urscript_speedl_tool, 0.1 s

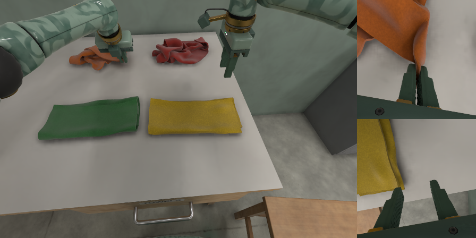R 146 316 419, 0 100 -1, -9 1 100, 41. L -215 380 562, -3 93 38, 100 0 9, 4. Base. Head 0 54. Camera 1227, 0 81 58, 100 0 0

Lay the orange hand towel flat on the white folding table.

speedl(in_tool([0.000, 0.000, 0.000, 0.00, 0.00, 0.00]), a=5) # right
rq_move(160) # right
speedl(in_tool([0.038, -0.043, -0.139, 0.00, 0.00, 0.00]), a=5) # left
rq_move(251) # left
set_base([0.000, 0.000, 0.00])
set_head([0.00, 0.00])
